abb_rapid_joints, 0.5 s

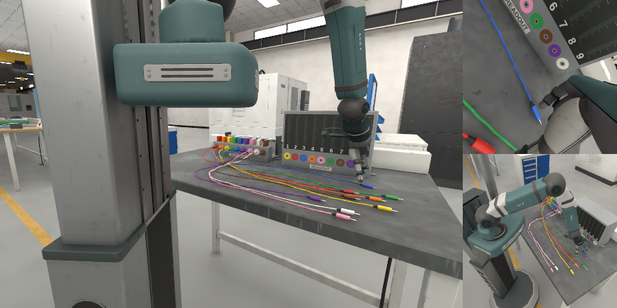R joints -34 60 101 -13 -28, 522 304 49, 13 -26 -96, 56 82 -15, 49, tips 15 3 125, 15 90 126, 6 44 74. Torso joints 820. Base. Camera 129 -393 260, -5 98 -20, 100 5 0
MoveAbsJ [-33.6,59.7,101.3,-12.5,-28.0], vmax, fine, tool0;
g_MoveTo 49.3;
Set_thumb [15.1,2.8,125.3];
Set_index [15.1,90.4,126.1];
Set_middle [6.0,43.7,73.8];
Set_torso [820.0];
Set_base [0.0,0.0,0.0];

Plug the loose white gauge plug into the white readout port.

MoveAbsJ [-33.1,61.4,99.1,-14.2,-20.9], vmax, fine, tool0;
g_MoveTo 26.6;
Set_thumb [15.9,18.1,106.4];
Set_index [16.8,71.1,107.3];
Set_middle [5.7,43.9,73.3];
